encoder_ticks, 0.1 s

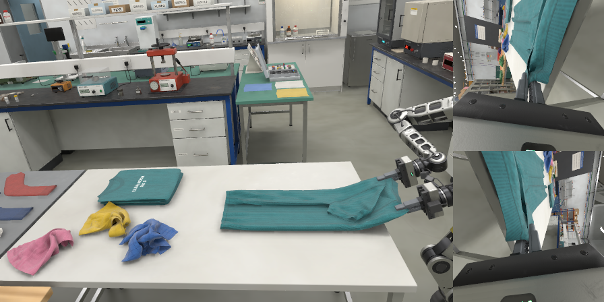R joints 64 35 -110 130 -18 -97 15, 423 -99 874, 94 2 -34, 34 0 94, 4. L joints 59 35 -105 130 -20 -98 11, 422 98 875, 94 1 -35, -35 0 -94, 5. Torso joints 380. Base. Camera 849 1069 1571, 13 -90 -42, -99 -11 -8
2771,2451,792,3525,1842,946,2216,4,2714,2450,853,3523,1825,934,2169,5,380,0,0,2048

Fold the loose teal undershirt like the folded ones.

2814,2468,875,3597,2004,929,2160,0,2750,2460,935,3593,1979,904,2110,4,380,0,0,2048
